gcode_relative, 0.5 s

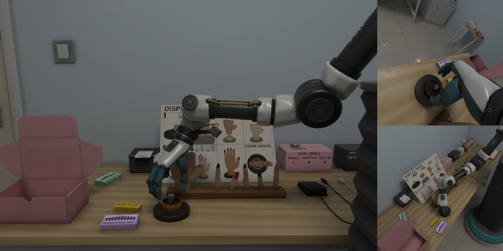R 526 -293 70, 1 0 -100, 71 71 1, 67, tips 15 6 125, 24 87 125, 6 88 125, -10 41 65, -22 40 58. Base. Camera 362 423 387, 15 -97 -18, -99 -15 -2

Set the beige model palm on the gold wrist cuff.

G91 G1 X-4.0 Y-35.6 Z80.5 A-5.4 B-5.8 C16.6 S48.1
M100 (thumb) 0.1 10.3 0.1
M100 (index) -0.1 -10.4 0.1
M100 (middle) 0.0 -10.0 0.0
M100 (ring) 0.0 0.0 1.3
M100 (little) 0.0 -1.1 0.3
